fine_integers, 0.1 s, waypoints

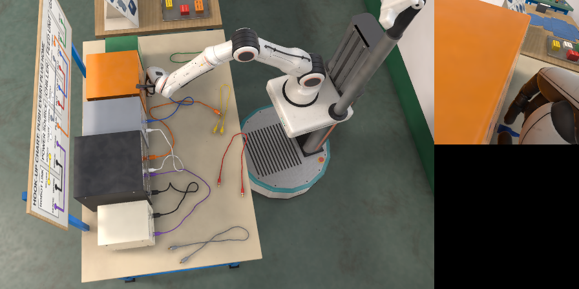R 735 -320 51, 35 -10 -93, -25 -97 1, 6, tips 24 47 154, 25 84 157, 9 64 89, -14 61 79, -31 59 72. Base. Camera 763 695 1683, -15 -35 -93, -94 33 3
73470,-31983,5103,30096,-3734,5657,560,2392,4713,15443,2522,8387,15738,929,6419,8889,-1414,6121,7902,-3134,5943,7185,0,0,0

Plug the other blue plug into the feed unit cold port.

71364,-31838,6473,30040,-3696,5783,1325,2402,4140,15447,2421,9132,15625,929,6144,10044,-1411,5847,8699,-3028,5671,7872,-7,9,-2
